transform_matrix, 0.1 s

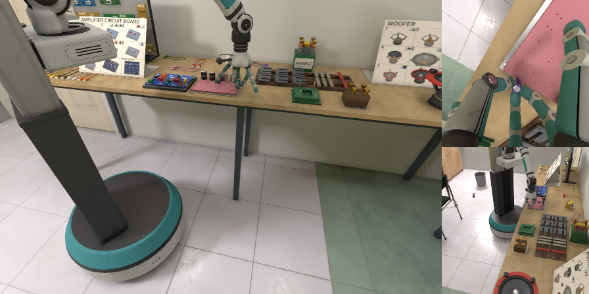R 630 -221 827, 0 0 -100, 96 28 0, 12, tips 0 -15 146, 102 -33 138, 9 12 146, -7 10 145, -101 -33 139. Base. Camera -81 -889 1239, 52 58 -63, 74 -67 -1
matrix: -0.285 0.959 -0.002 0.630 0.959 0.285 0.002 -0.221 0.003 -0.001 -1.000 0.827; gripper: 0.012; thumb: 0.000 -0.015 0.146; index: 0.102 -0.033 0.138; middle: 0.009 0.012 0.146; ring: -0.007 0.010 0.145; little: -0.101 -0.033 0.139
base: 0.000 0.000 0.000

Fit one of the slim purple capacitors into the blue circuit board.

matrix: -0.286 0.958 -0.002 0.630 0.958 0.286 0.003 -0.221 0.003 -0.001 -1.000 0.829; gripper: 0.000; thumb: 0.000 -0.013 0.145; index: 0.100 -0.033 0.139; middle: 0.008 0.009 0.144
